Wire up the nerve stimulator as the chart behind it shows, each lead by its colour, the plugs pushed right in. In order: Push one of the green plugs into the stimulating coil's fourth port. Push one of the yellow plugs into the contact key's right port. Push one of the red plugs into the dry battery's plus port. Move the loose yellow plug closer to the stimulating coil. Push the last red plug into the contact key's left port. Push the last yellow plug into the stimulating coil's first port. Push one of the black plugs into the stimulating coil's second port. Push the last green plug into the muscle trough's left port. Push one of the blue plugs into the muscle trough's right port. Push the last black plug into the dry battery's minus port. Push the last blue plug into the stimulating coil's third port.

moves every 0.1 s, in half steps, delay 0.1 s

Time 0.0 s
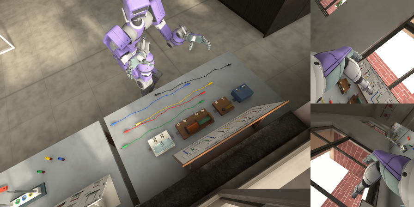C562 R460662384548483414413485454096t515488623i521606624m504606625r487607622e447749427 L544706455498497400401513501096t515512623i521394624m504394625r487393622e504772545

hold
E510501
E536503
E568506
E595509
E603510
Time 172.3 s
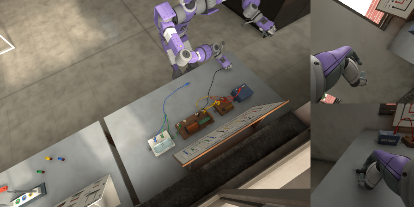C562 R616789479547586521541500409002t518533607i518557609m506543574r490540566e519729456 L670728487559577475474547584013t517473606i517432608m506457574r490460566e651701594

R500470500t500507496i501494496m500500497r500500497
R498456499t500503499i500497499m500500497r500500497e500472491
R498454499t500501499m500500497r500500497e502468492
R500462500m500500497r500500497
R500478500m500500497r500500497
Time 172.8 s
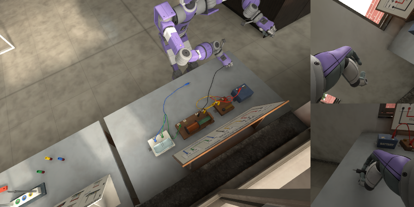C562 R615782479547586521541500409001t518534606i518557608m506543569r490540561e519724455 L670727487559577475474547584013t517473606i517432608m506457574r490460566e651701594

Rm500500497r500501497
hold
Rm500501498r500501499
R500498500497500501500
R498492499495498502500t500502499m500501498r500501499
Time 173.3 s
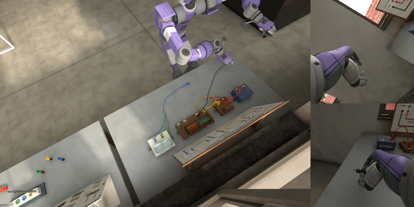C562 R615779479547586521541500409002t518534606i518557608m506544564r490541557e519722454 L670728487559577475474547584013t517473606i517432608m506457574r490460566e651701594

R497482496489496503500
R495470493478494507500i501496498r500501499
R494462490470492509500
R493456487465490511500e519448499
R493458483464490513500e520446501
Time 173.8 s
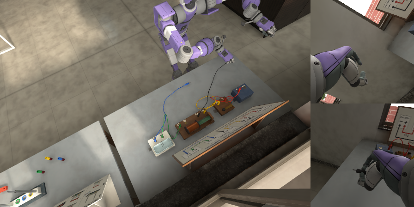C562 R614773477542590509545487412002t518534606i519557608m506545563r490543556e521717454 L670728487559577475474547584013t517473606i517432608m506457574r490460566e651701594

R495460479462488512500e517448502
R494462477462488512500e511450501
R495466475462488512500e510454503
R496468473463490510500e511458506
R498472470462490512500
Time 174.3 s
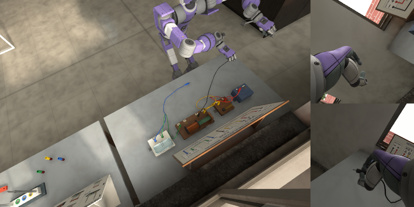C562 R612763470533593482556465425002t518534606i519557608m506545563r490543556e524704454 L670727486559577475474547584013t517473606i517432608m506457574r490460566e651701594

R499476468464488513500
R501476464465488511500
R502476462463488510500e501480503
R502482462462490512500e496496498
R502484462462490512500e493510496
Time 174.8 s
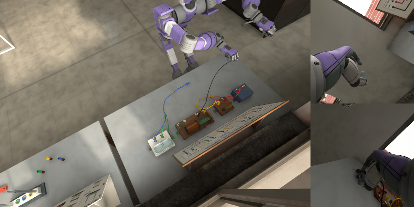C562 R612756460527585456567450445002t518534606i519557608m506545563r490543556e526696455 L670727486559577475474547584013t517473606i517432608m506457574r490460566e651701594

R503486459462488512500e489510494
R504486457464486513500e488508494
R504492453468486517500t500503498e482510491
R507490447472486519500t500502498e477510488
R511492440475484523500e478500491
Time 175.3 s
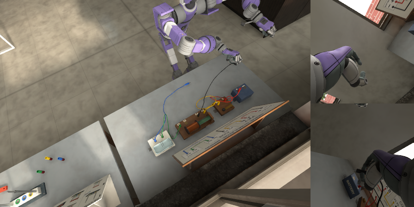C562 R613752448523571434579446470002t518534606i519557608m506545563r490543556e523698454 L670728487559577475474547584013t517473606i517432608m506457574r490460566e651701593

R512496438476482528500t500503498e480502492
R515496436478484529500t501504498i501495497e485498494
R517506437480484530500t501505497i501493496e496498498
R522506437480482530500t500506497e500500500
R523510440482482531500t500507496i501492496e505498503
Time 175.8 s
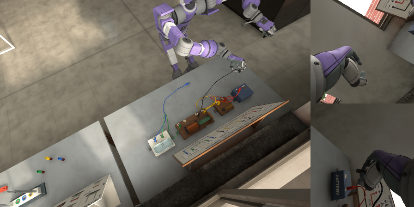C562 R617752432517562423593464492001t518534606i519557607m506545563r490543556e519698452 L670728486559577475474547584013t517473606i517432608m506457574r490460566e651701594

R525514439480482530500t501508496i502491495e519500507
R530520443480482530500t501508496e522510509
R534524448482484527500t501510495i502489495e532522512
R534528452485488524500e533532515
R529526461489490517500
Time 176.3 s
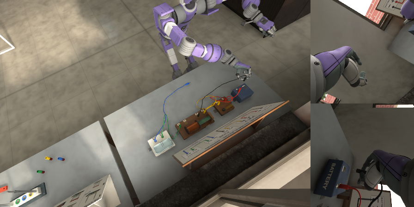C562 R624756417514552416599490510001t518534606i519556607m506545563r490543556e524700454 L670728487559577475474547584013t517473606i517432608m506457574r490460566e651701594

R523518474493494510500
R514512487
Rt500507497i501493496
Rt500504498i501495498r499501499
hold
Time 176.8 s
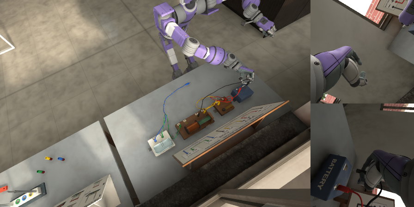C562 R628760412514549414599497514001t518534606i519556608m506545563r490543556e529705457 L670728487559577475474547584013t517473606i517432608m506457574r490460566e651701593

hold
hold
hold
R500508500503500499500
R499516502
R499522502
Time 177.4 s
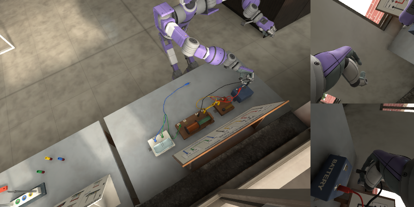C562 R628760412514550415599496514001t518534606i519557608m506545563r489544555e529705457 L670727487559577475474547584013t517473606i517432608m506457574r490460566e651701594

R499524502503498499500
R500522500
R499516497
R500512500
R502508501
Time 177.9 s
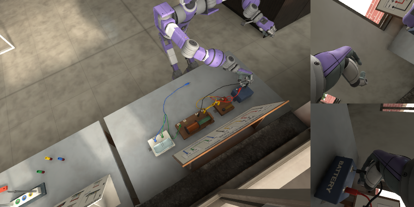C562 R628766412515551415599495515001t518534606i519557608m506545563r489544555e529709457 L670728486559577475474547584013t517473606i517432608m506457574r490460566e651701594

R502504501
hold
hold
R498508499t501507497i502491495m500500501r501499501
R498512499t502512494i503487492
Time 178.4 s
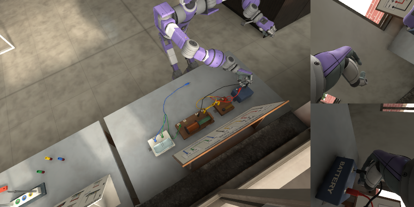C562 R628766412515551415599495515001t518534606i519557608m506545563r489544555e529710457 L670727487559577475474547584013t517473606i517432608m506457574r490460566e651701594

R496518498t502515492i503485490
R496520498t502518490i504483488
R496522498t503520488i504481486m500500499
R496526498t504522486i505478484
R496526498t505525484i506476481
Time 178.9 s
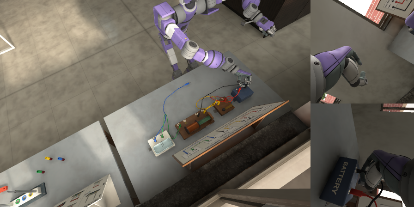C562 R628769412515551415599495515001t517535606i519556608m506545563r490543556e529712457 L670727487559577475474547584013t517473606i517432608m506457574r490460566e651701594

R496526498t505527481i506474478
R496528498
hold
hold
hold
R498516499
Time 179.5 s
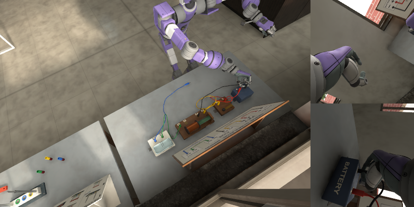C562 R627770412516551415599494515000t515536605i518558608m506545563r490543556e529714457 L669727487559577475474547584013t517473606i517432608m506457574r490460566e651701594

R498508499
R500500500
R500494500
R500494500e503488499
R500494500t505524483i506475480m500501500r499501499
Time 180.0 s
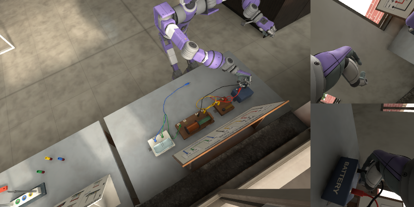C562 R627769412515551416599495515000t516536605i519557608m506545563r490543556e529713457 L670728486559577475474547584013t517473606i517432608m506457574r490460566e651701594

Rt505524482i506474479
Rt505526481i506474478
Rt504521487i505479485
Rt501508496i502492496
Rt500499500i500501500
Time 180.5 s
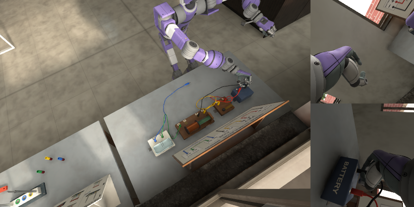C562 R627769412515551415599495515000t517536606i518557608m506545563r489544555e529712457 L670727486559577475474547584013t517473606i517432608m506457574r490460566e651701594

Rt500499500
Rt499498500i499502500
Rt499498499i499502499
Rt499494499i499506499m500499502r500499502
Rt500492500i499508499m500498506r501499505
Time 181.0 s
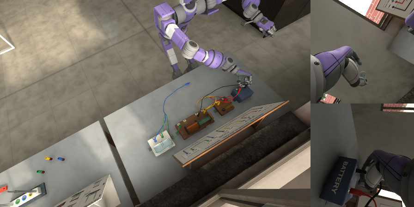C562 R627768412515551415599495515005t516533606i518561608m506545563r489544555e529712457 L670727487559577475474547584013t517473606i517432608m506457574r490460566e651701594

Rt501495501m500498507
Ri500502500m500499507r500499505
Rm500500505r500499505
R499502502m500500504r500499504
R499498506r500498503
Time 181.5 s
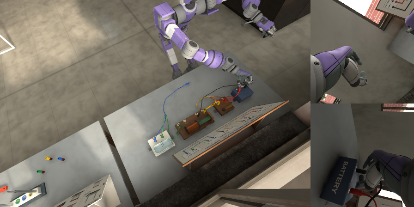C562 R627769412515551415599495515014t517526606i517567608m506543573r490542563e529712457 L670728487559577475474547584013t517473606i517432608m506457574r490460566e651701594

R497490514
R492478523
R482458531501502498500
R470440536503502495500
R450432535508504489500e438454472
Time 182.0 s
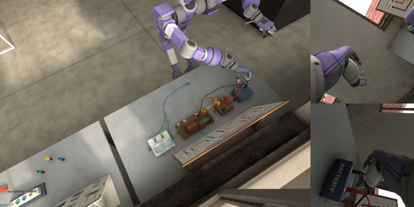C562 R625763417515551415599494514014t517526606i517567608m506543574r490540566e526708455 L670728486559577475474547584013t517473606i517432608m506457574r490460566e651701594

R433432528515506481500e421456470
R421438522520510474500e403474470
R414450518522510471500e394492474
R407460514523510469500
R404466511526510468500
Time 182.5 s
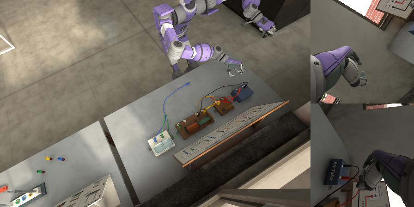C562 R607748424521559422596473506014t517526606i517567608m506543574r490540566e506700448 L670727486559577475474547584013t517473606i517432608m506457574r490460566e651701594

R403476508525512470500
R402480505526512468500
R401486504523512469500e382526515
R399490504523510469500e385524526
R401492504525510470500e385522535
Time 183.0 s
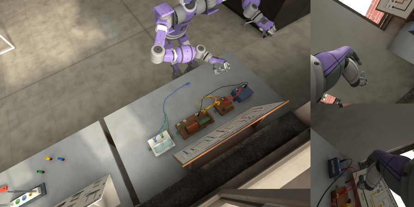C562 R582742427532567433585449489014t517526606i517567608m506543574r490540566e476706448 L670728486559577475474547584013t517473606i517432608m506457574r490460566e651701594

R402496503526510471500e389520544
R407500501529512475500e398512548
R410502500532512478500e407502553
R416504501536510483500
R420508501536508487500
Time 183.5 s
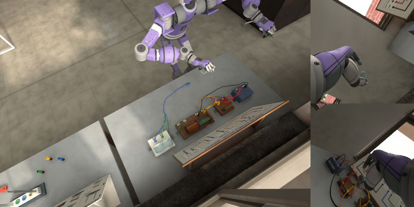C562 R559742428542574448570437466014t517526606i517567608m506543574r490540566e449709459 L670727486559577475474547584013t517473606i517432608m506457574r490460566e651701594

R425510501537508490500
R426514500539508491500
R428516499539508494500
R430518500539508494500
R433520499539508494500
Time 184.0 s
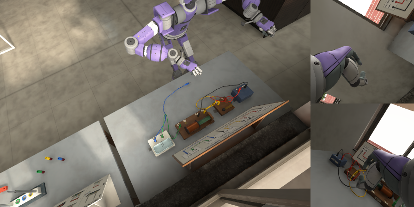C562 R540745429546584472561447442014t517526606i517567608m506543574r490540566e431707474 L670728487559577475474547584013t517473606i517432608m506457574r490460566e651701594

R433526499540508492500
R435532500540508492500
R436536501540508492500
R443540502538508493500
R445546501538508493500
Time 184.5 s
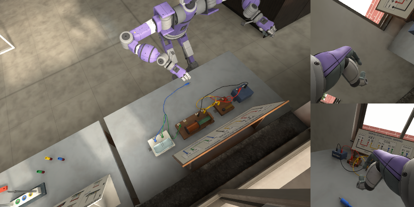C562 R523753430551586498553466422014t517526606i517567608m506543574r490540566e423705486 L670728487559577475474547584013t517473606i517432608m506457574r490460566e651701594

R454554501540508492500
R463558501540508492500
R476562503538506493500
R484560505535506493500
R491548504528504494500
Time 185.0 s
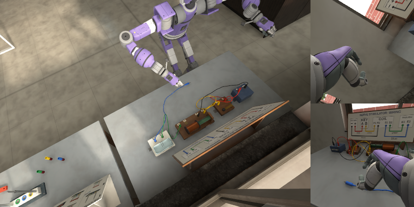C562 R514767432558579522546491412014t517526606i517567608m506543574r490540566e422706488 L670727487559577475474547584013t517473606i517432608m506457574r490460566e651701594

R495534502518504496500
R499518502508502497500
R500506500
R500500500502500501500
hold
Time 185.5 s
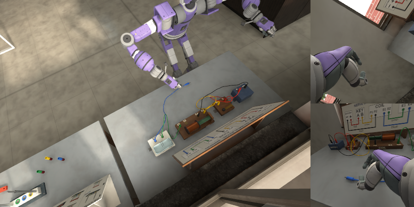C562 R513773432560574530544500410014t517526606i517567608m506543574r490540566e423707485 L670727487559577475474547584013t517473606i517432608m506457574r490460566e651701594

hold
R514514507497502505500
R528526515494502511500
R537530519494502512500
R535526516494502512500
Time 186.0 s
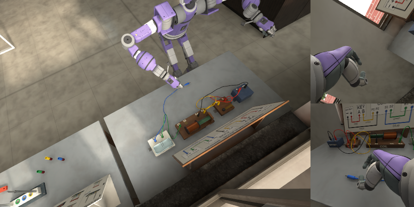C562 R516776434557578528543501410014t517526606i517567608m506543574r490540566e424707484 L670728487559577475474547584013t517473606i517432608m506457574r490460566e651701594

R535528516494502512500
R533528515493504514500
R533532515494504512500
R531538514493504510500
R524538510
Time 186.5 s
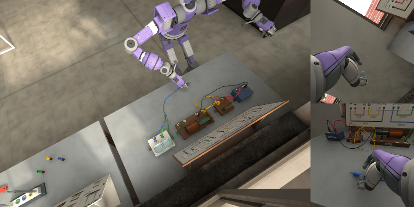C562 R524783438549584523541501409014t517526606i517567608m506543574r490540566e429711477 L670728487559577475474547584013t517473606i517432608m506457574r490460566e651701593

R515528506t500502500i500498500
R504516500t500505500i500495500
R500510500
Ri501495500
Rt500502500i501495500
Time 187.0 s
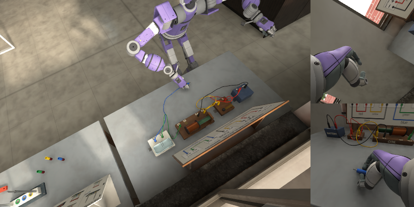C562 R527789439548586521541499409007t518531606i518563608m506543574r490540566e432714474 L670727487559577475474547584013t517473606i517432608m506457574r490460566e651701593

Ri501495500
Rt499502500i500495500
Rt499503500i500495500
Rt499500500i500499500
R498500499t500503498i501496497m500501499r500501499
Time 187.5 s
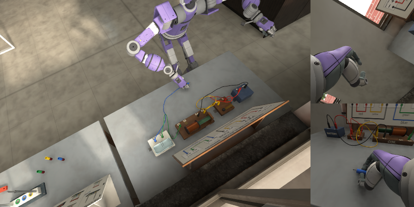C562 R527789439548586520541499409002t518533607i518557608m506543574r490540566e432714474 L670728487559577475474547584013t517473606i517432608m506457574r490460566e651701594

R497494501t500507496i501493495m500500497r500500497
R500476500i501493496m500500497r500500497
R500458500t501503498i501496498m500500497r500500497
R500454500t500501500i500497499m500500497r500500497
R499460502m500500497
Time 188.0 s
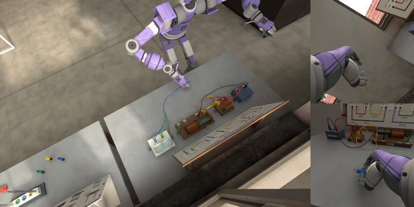C562 R527784439547586521540500409001t518534606i519557607m506543570r490540562e431712475 L670728487559577475474547584013t517473606i517432608m506457574r490460566e651701594

R500474500t500501499m500500497r500501497
Rm500500497
hold
Rm500501498r500501498
hold
R496492498496498503500t500502499i501496498m500501498r500501498
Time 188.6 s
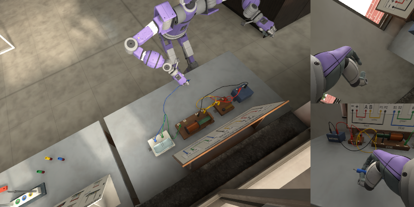C562 R527779439547586521540500409002t518534606i518557608m506544565r490542557e429711477 L670728487559577475474547584013t517473606i517432608m506457574r490460566e651701594

R492482494492498507500r500501499
R482468486482498513500
R476456481474496516500
R472452476469496520500
R474454473468494522500t500504498i501494497
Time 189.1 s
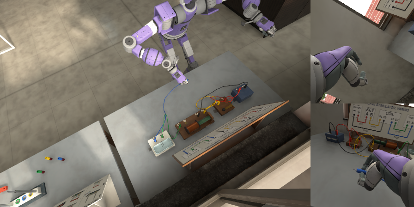C562 R524774436540591511543492410002t518534606i519557608m506545563r490543556e427709479 L670728486559577475474547584013t517473606i517432608m506457574r490460566e651701594

R476460469466494523500
R475462466466494523500
R474466464466496523500
R475468462467496521500
R477472461467494521500
